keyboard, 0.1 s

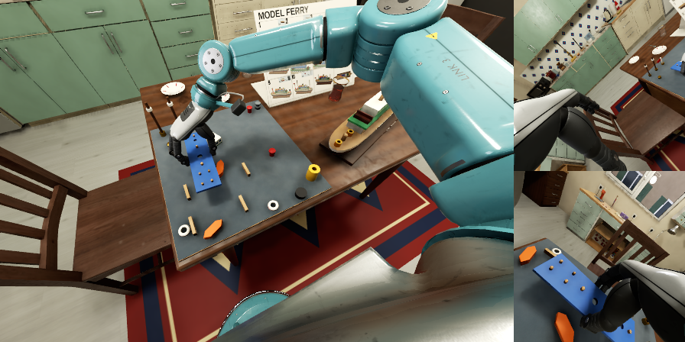R -151 359 306, 4 100 -8, -92 1 -40, 52, tips 15 11 125, 24 78 125, 7 77 125. L -464 39 15, 0 100 0, 43 0 -90, 96, tips 15 12 123, 21 -106 124, 4 -106 125. Base. Head -26 54. Camera 439, 0 81 58, 100 0 0

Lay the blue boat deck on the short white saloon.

R> d21 r6 w8 e3 x14
